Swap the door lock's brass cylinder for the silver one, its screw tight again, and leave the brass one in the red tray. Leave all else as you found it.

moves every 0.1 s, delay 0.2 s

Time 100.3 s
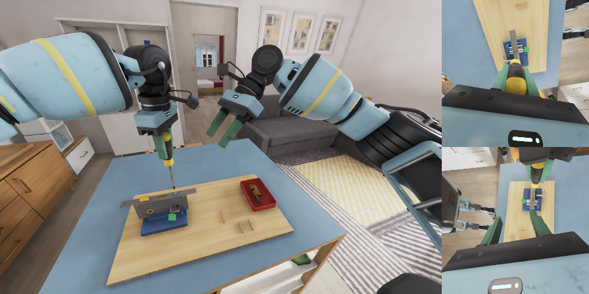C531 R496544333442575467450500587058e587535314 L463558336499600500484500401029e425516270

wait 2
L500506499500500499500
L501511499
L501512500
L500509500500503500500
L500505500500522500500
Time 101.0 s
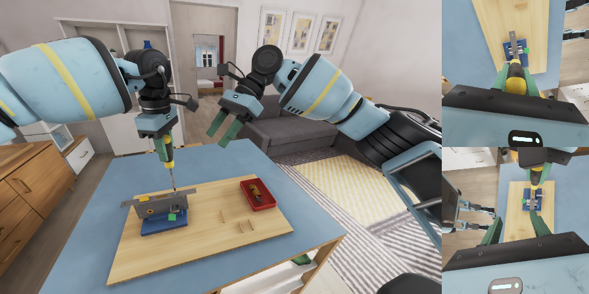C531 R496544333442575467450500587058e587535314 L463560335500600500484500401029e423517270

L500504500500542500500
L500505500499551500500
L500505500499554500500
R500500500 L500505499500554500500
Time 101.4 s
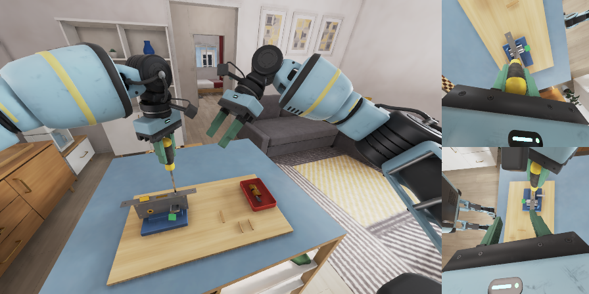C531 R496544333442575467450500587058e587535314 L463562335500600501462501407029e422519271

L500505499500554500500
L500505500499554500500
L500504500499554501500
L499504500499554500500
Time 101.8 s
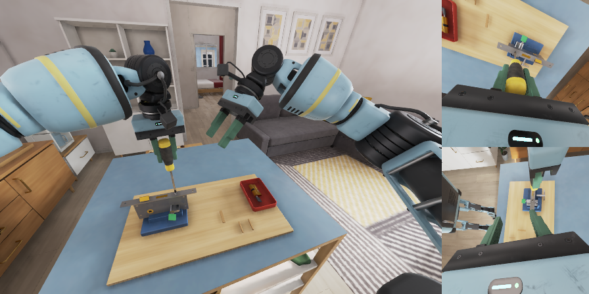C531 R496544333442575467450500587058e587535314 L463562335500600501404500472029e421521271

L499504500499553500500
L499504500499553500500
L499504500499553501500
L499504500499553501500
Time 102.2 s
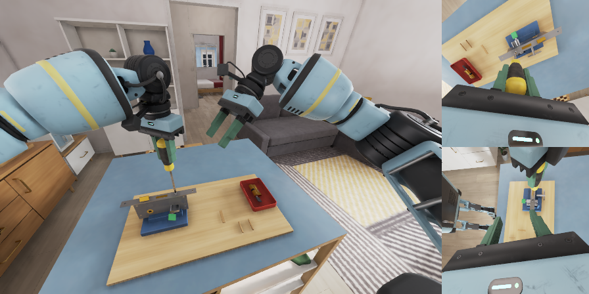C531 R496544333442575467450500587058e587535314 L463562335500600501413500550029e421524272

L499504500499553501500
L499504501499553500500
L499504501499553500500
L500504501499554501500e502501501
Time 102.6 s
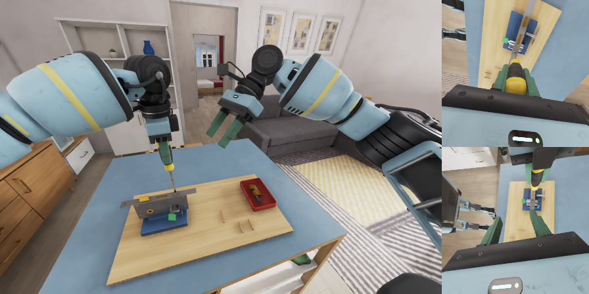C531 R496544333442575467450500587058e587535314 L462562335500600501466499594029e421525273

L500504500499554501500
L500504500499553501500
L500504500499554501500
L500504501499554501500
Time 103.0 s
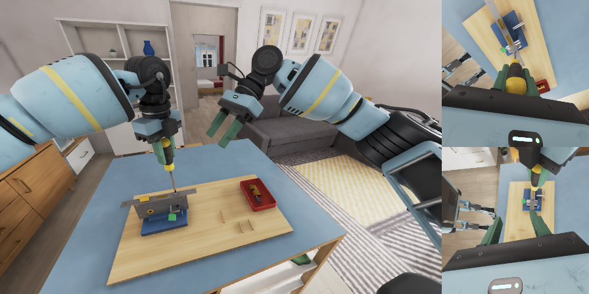C531 R496545333442575467450499587058e587535314 L462562336500600501552499585029e421526273

L500504501499554501500
L501504500499554501500
L501504500499550501500
L500500500499531500500
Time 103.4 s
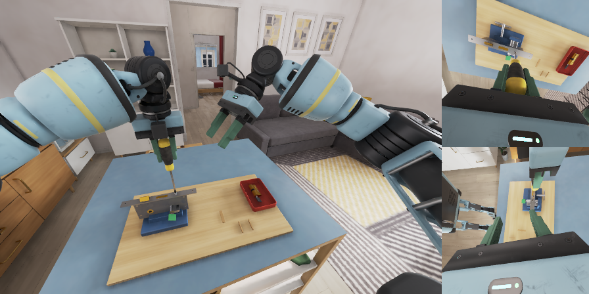C531 R496545333442575467450500587058e587535314 L463562336500600501598499521029e421527274

L500497500499508500500
L500496500500480500500
L500497499500458500500
L499499499500449500500
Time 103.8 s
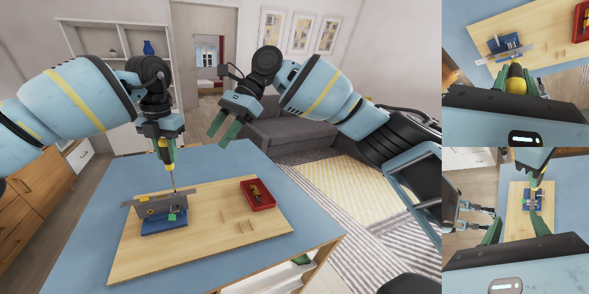C531 R496545333442575467450500587058e587535313 L463562336500600500597500475029e422528274

L499500500500447499500
L499500500500447499500
L499499499500447500500
L500499499500447500500
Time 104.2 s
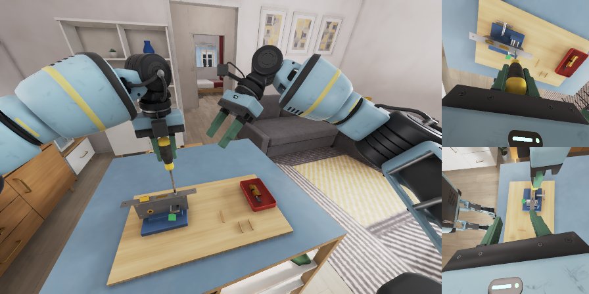C531 R496545333442575467450500587058e587535314 L463561336500600500594500535029e422527273

L500500499500447499500e499495499
L500500499500447499500
L500500499500447500500
L500500500500446500500
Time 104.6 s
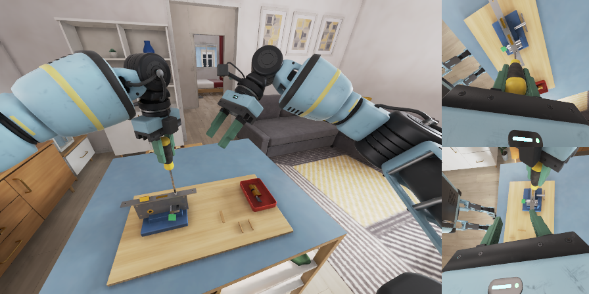C531 R496545333442575467450500587058e587535314 L462561335500600500530500595029e422526273

L501500500501447500500
L501500499500447500500
L500499499500447499500
L500499500500446499500
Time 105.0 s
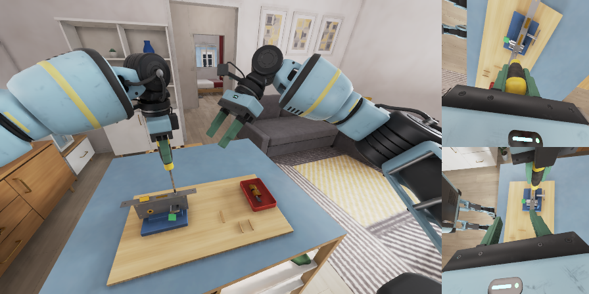C531 R496545333442575467450500587058e587535314 L463561335500600500452500588029e421524272

L500500500500446500500
L501500500500447500500e503493499
L501499500500447500500
L501499500500447499500
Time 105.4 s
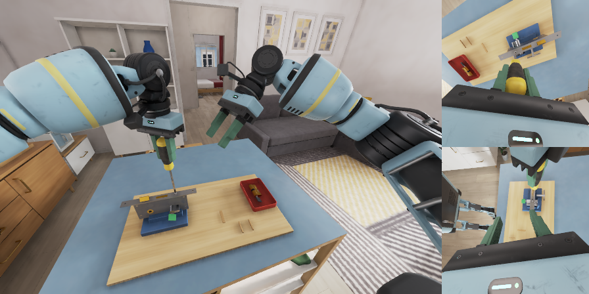C531 R496545333442575467450500587058e587535314 L463561335500600500403500525029e421523272

L501500501501447499500
L500500501500447500500
L500500500500447500500
L501500500500447499500
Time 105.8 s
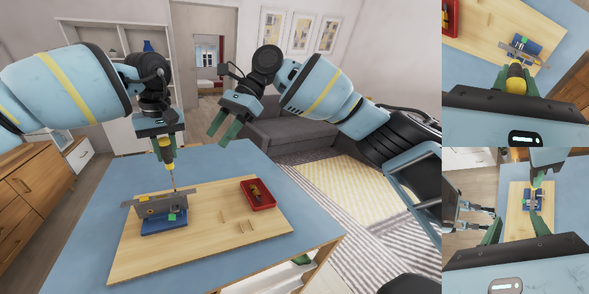C531 R496544333442575467450500587058e587535314 L463561335501600501415501448029e422520271

L501500501500450499500
L499503501500468500500
L500507500500493500500
L500506499500521500500
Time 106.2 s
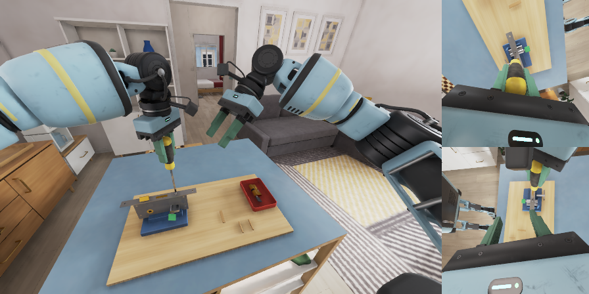C531 R496544333442575467450500587058e587535313 L463561335500600500468501405029e423518271

L500504500500543500500e499503502
L500504500499552501500
L500504500499554501500
L500504499500555500500
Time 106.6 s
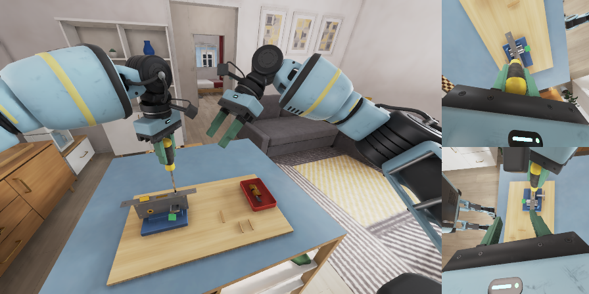C531 R496544333442575467450500587058e587535314 L463562335500600501456501410029e422519271

L499504499499555500500
L499504500499554500500
L499504500499554500500
L499504500499555500500
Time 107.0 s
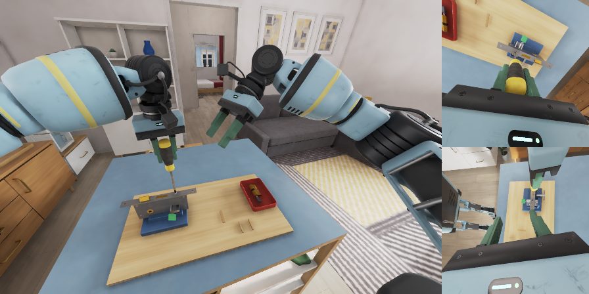C531 R496544333442575467450500587058e587535314 L463562335500600501405500470029e421521271

L499504500499555500500
L499504500499554500500
L499504500499554501500
L499504500499555501500
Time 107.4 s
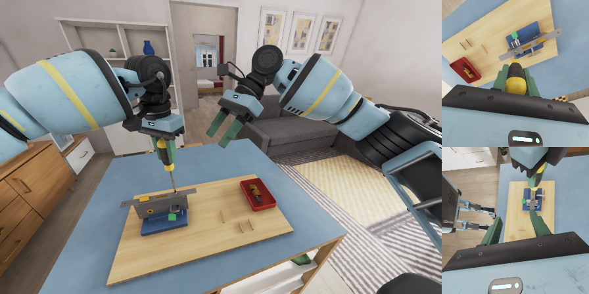C531 R496544333442575467450500587058e587535314 L463562335500600501413500548029e421523272

L499504500499555500500
L499504500499555500500
L500504500499554501500
L500504501499554501500
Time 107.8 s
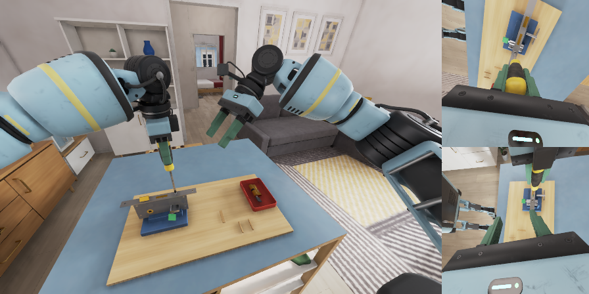C531 R496544333442575467450500587058e587535314 L462562335500600501465499594029e421525273

L500504501499554501500
L500504501499554500500
L500504500499554500500
L500504500499554501500
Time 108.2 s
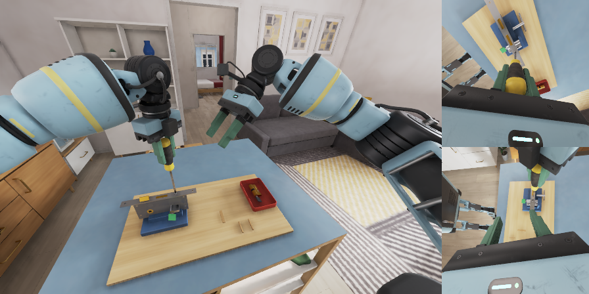C531 R496544333442575467450500587058e587535314 L462562336500600501553499585029e421527273

L500504500499554501500e501502501
L500504501499555501500e502500501
L500504500499551501500
L500504500499532500500
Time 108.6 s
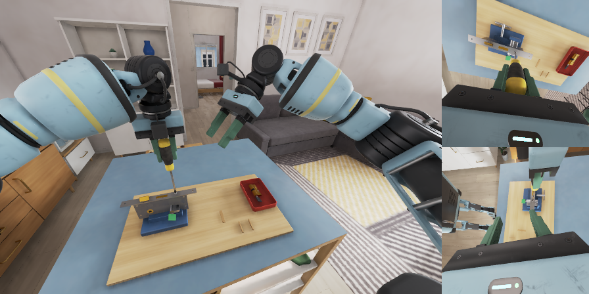C531 R496544333442575467450500587058e587535314 L463562336500600501595500531029e421528273

hold
hold
hold
L500500500
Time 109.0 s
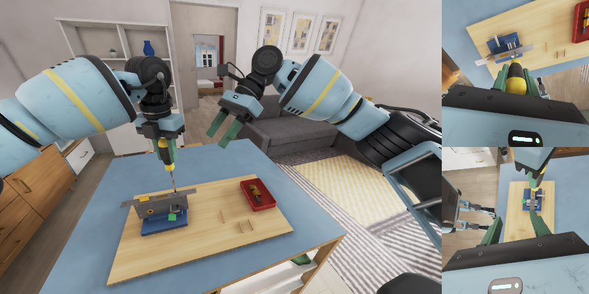C531 R496545333442575467450500587058e587535314 L463562336501600501596500474029e421528274

L500497500499497500500
L500496500500479500500
L500497499500458500500
L499499499500449500500
L499500500500447500500
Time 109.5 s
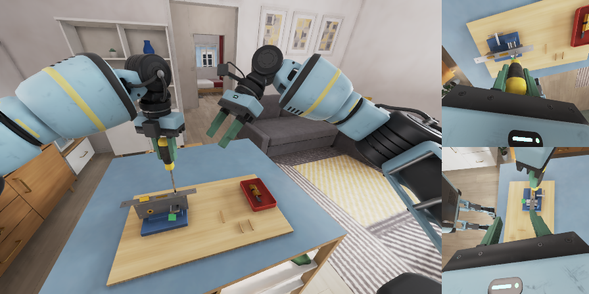C531 R496545333442575467450500587058e587535313 L463562336500600500599500487029e422527273

L499500500500446499500
L500500499500447499500
L500500499500447499500
L500500499500448500500
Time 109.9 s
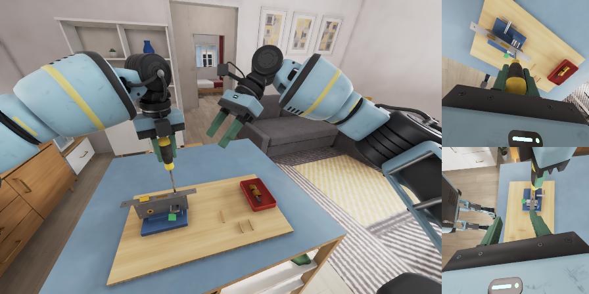C531 R496545333442575467450500587058e587535314 L463561336500600500585500553029e422526273

L500500499500447500500
L500500499500446500500
L500499500500447499500
L500499500501447499500e499493498
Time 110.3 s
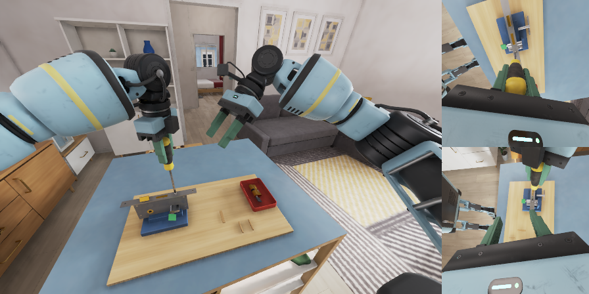C531 R496545333442575467450500587058e587535314 L462561335500600500520500598029e421525273

L500500500500446500500
L501500499500446500500
L501500500500447499500
L501499500500448499500
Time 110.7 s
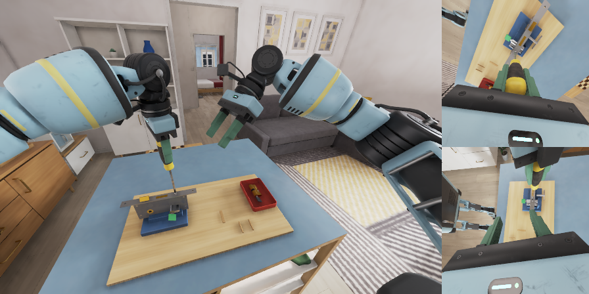C531 R496545333442575467450500587058e587535314 L462561335500600500435500576029e421523272

L500499500500447500500
L500500500500446500500
L501500500500446500500
L501500500500447500500
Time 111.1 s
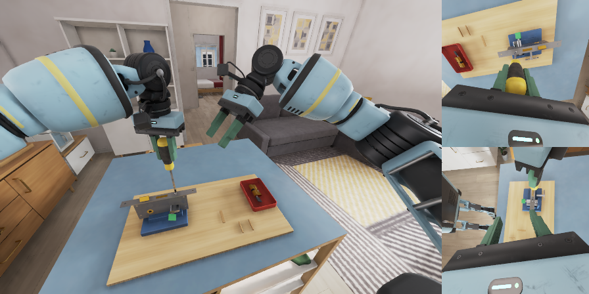C531 R496545333442575467450500587058e587535314 L463561335501600500401501516029e422522272

L501500500500448499500
L500499500500447499500
L499499501500447500500e503492497
L500500501500450500500
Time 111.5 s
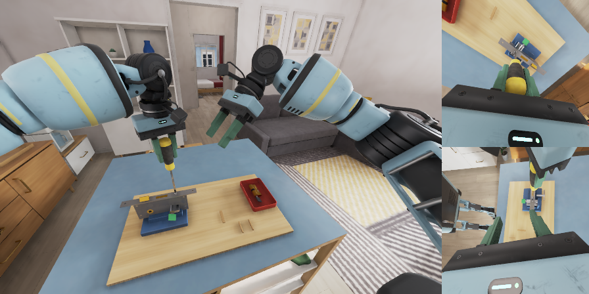C531 R496545333442575467450500587058e587535314 L463561335500600500421500439029e422520271

L501503501500469500500
L501506500500492500500
L500505499500521500500
L499504499500543500500
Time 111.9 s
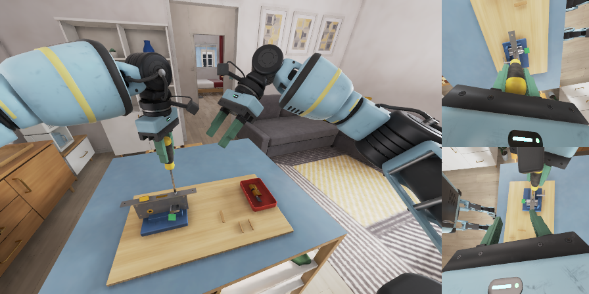C531 R496544333442575467450500587058e587535314 L463562335500600500485500401029e423518270

L499503500499552500500
L500503500499554501500
L500503499500554501500
L499503499500554500500
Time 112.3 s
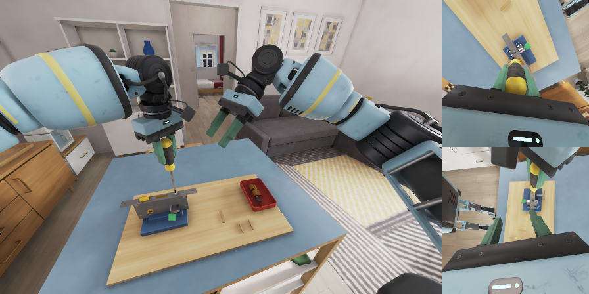C531 R496544333442575467450500587058e587535314 L463562335500600501447501415029e422520271

L499503500499554500500
L499503500499554500500
L499503500499555500500
L499503500499555500500
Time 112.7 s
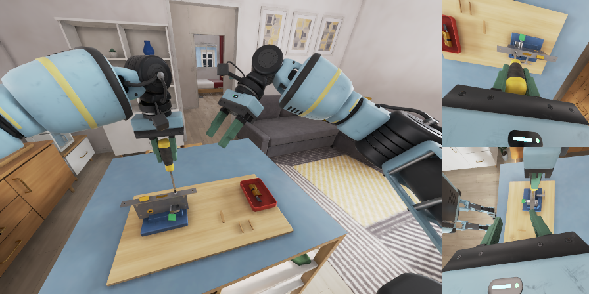C531 R496544333442575467450500587058e587535314 L463562335500600501402500479029e421522272

L499503500499554500500
L499503500499554500500
L499503500499554500500
L500503500499554501500
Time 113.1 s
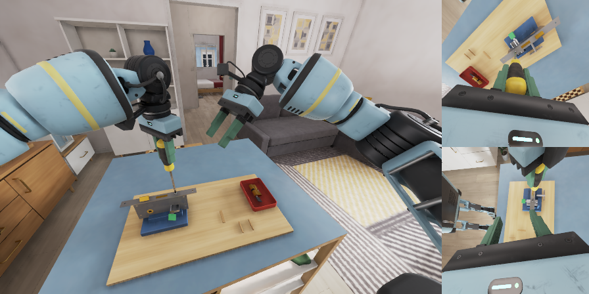C531 R496544333442575467450500587058e587535314 L463562335500600501418500557029e421524272

L500503500499554501500e501503501
L499503500499554500500
L499503500499555500500
L500503500499555500500
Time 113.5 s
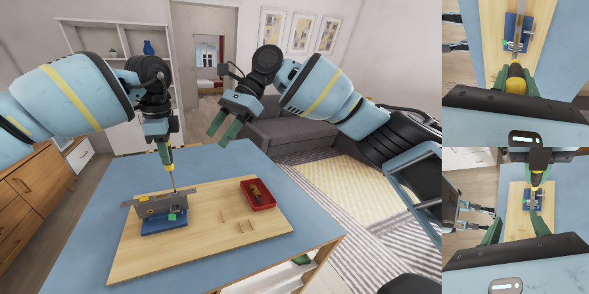C531 R496544333442575467450500587058e587535314 L463562335500600501484499599029e421525273

L500503501499554501500
L500503501499554501500
L500503500499554501500
L500503500499554501500
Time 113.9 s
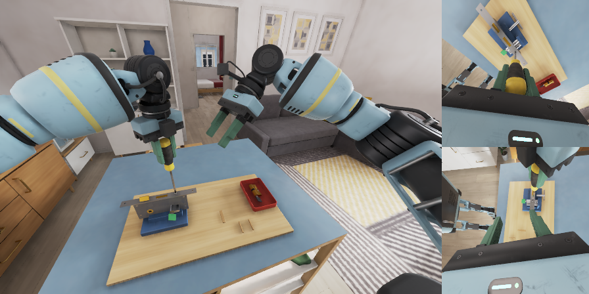C531 R496544333442575467450500587058e587535314 L463562336500600501569499572029e421527273

L500503500499554501500
L500503500499550500500
L500500500499532500500
L500497500499508500500
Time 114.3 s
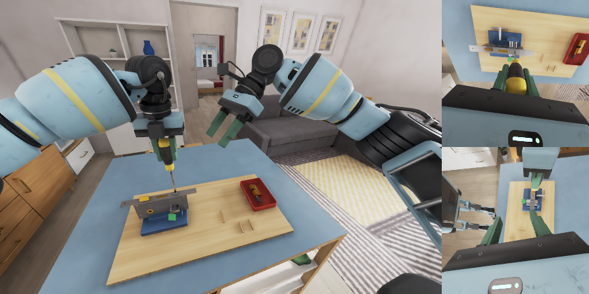C531 R496544333442575467450500587058e587535314 L463562336500600501599500511029e422528274

L500496499500480500500
L500497499500458500500
L499499500500449500500e501494499
L499500500500447500500
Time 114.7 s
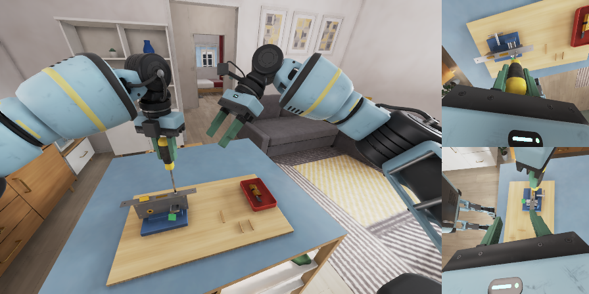C531 R496544333442575467450500587058e587535313 L463561336501600500598499480029e422528273

L499499500500447499500
L499500499500447499500
L500500499500447500500
L500500499500446500500
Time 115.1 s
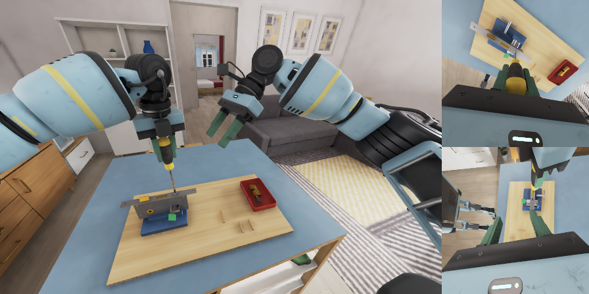C531 R496544333442575467450500587058e587535313 L462561336500600500579500562029e422526273

L500500499500447499500
L500500499501447499500
L500500500500447500500
L500499500500446500500
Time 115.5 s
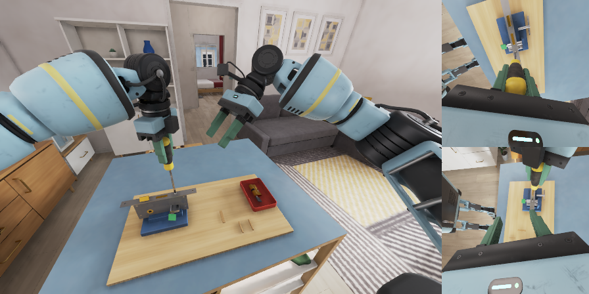C531 R496544333442575467450500587058e587535314 L462561335500600500510500599029e421525273

L501499499500446500500e501493498
L501500499500447499500
L500500500500447499500
L500499500500447500500
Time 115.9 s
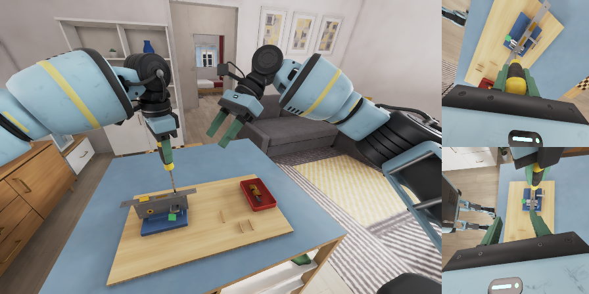C531 R496544333442575467450500587058e587535313 L463561335500600500435500576029e421523272

L501499500500447500500
L501500500500447500500
L501500500500447500500
L501500501500446500500
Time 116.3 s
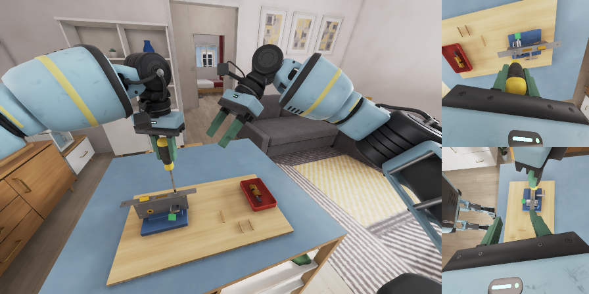C531 R496544333442575467450500587058e587535313 L463561335500600500400500506029e422522271

L501500501501447499500
L500499500501448499500
L499499500500447499500e501492497
L500500501499451499500
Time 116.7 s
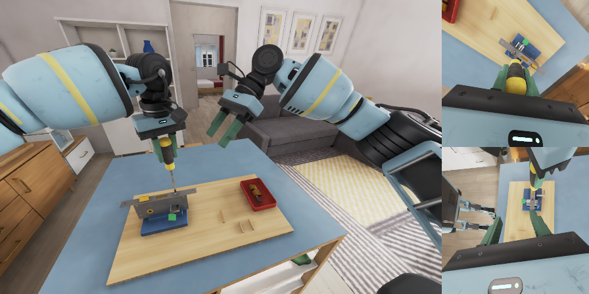C531 R496544333442575467450500587058e587535313 L463561335500600500421500439029e422520271

L501500501500469500500
hold
hold
L499499500500500500500
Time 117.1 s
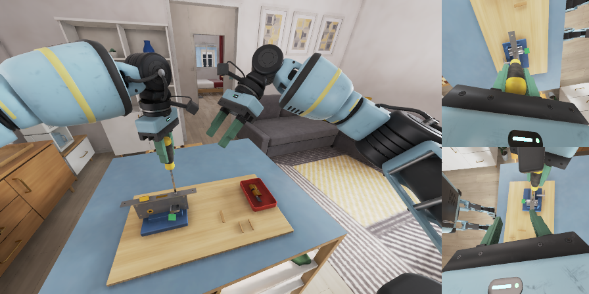C531 R496544333442575467450500587058e587535313 L463561335500600500485500401029e423518270

L499500500
L500503500
L501506500500504500500
L500505499500522500500
